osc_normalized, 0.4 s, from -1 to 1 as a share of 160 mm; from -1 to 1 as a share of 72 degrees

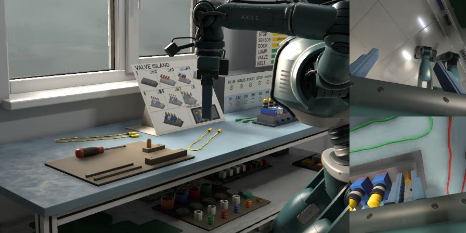R 2 -798 64, -1 -1 -100, -63 -77 1, 14. L 348 370 259, 0 0 -100, 0 -100 0, 110. Base. Camera 330 1498 475, 8 -98 -21, -100 -8 1

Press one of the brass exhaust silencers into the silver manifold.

[0.000, 0.000, 0.000, 0.000, 0.000, 0.000, 0.54, 0.000, 0.000, 0.000, 0.000, 0.000, 0.000, -1.00, 0.000, 0.000, 0.000]
